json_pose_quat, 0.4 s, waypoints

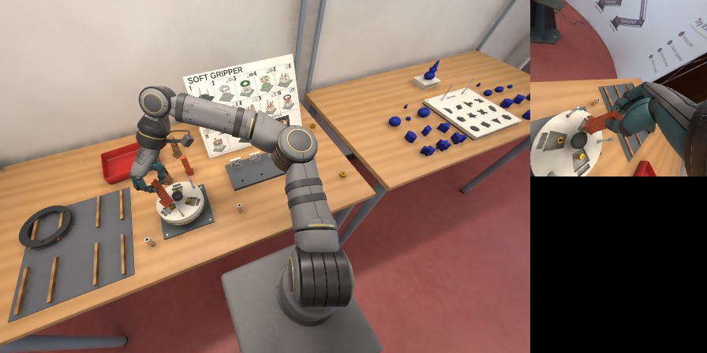R 417 272 184, 0 1 -100, -51 86 0, 14, tips 13 25 104, 18 52 105, 3 51 105. Base. Camera 8 131 662, 55 -23 -80, -38 -93 0
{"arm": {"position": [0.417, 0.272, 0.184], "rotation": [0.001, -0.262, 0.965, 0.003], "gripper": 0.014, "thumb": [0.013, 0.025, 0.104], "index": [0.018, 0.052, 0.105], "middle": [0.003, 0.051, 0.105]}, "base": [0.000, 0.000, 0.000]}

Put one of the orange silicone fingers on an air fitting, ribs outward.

{"arm": {"position": [0.415, 0.273, 0.166], "rotation": [-0.003, -0.273, 0.962, 0.005], "gripper": 0.000, "thumb": [0.013, 0.036, 0.101], "index": [0.018, 0.045, 0.103], "middle": [0.004, 0.045, 0.102]}}
